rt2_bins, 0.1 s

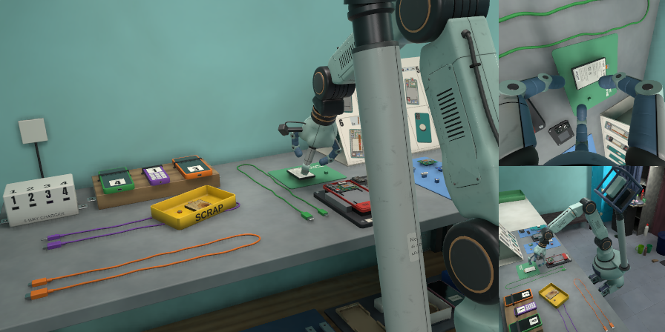R 574 -6 55, 47 1 -88, 67 -66 35, 55, tips 0 -36 137, 31 18 137, -31 18 137. Base. Camera -443 540 440, 89 -33 -32, -37 -93 -6

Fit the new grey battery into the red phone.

0 137 128 126 131 138 118 155 128 128 128 128 128 128 128 128 128 128 128 128
